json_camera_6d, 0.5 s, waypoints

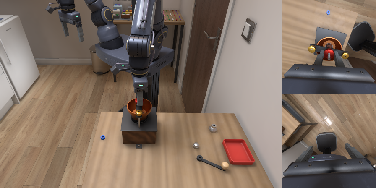R -342 -293 997, 0 80 61, -79 -37 49, 110. L -6 21 780, 0 80 60, -12 -60 79, 34. Base. Camera 1500, 0 -80 -61
{"right": {"position": [-0.342, -0.293, 0.997], "rotation": [-0.615, 0.477, -0.628, -0.789, -0.374, 0.488], "gripper": 0.110}, "left": {"position": [-0.006, 0.021, 0.780], "rotation": [-0.993, 0.069, -0.095, -0.117, -0.601, 0.791], "gripper": 0.034}, "base": [0.000, 0.000, 0.000]}

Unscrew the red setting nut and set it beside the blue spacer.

{"right": {"position": [-0.342, -0.293, 0.997], "rotation": [-0.615, 0.477, -0.628, -0.789, -0.373, 0.489], "gripper": 0.110}, "left": {"position": [-0.006, 0.019, 0.778], "rotation": [-0.317, 0.576, -0.754, -0.948, -0.193, 0.251], "gripper": 0.026}, "base": [0.000, 0.000, 0.000]}
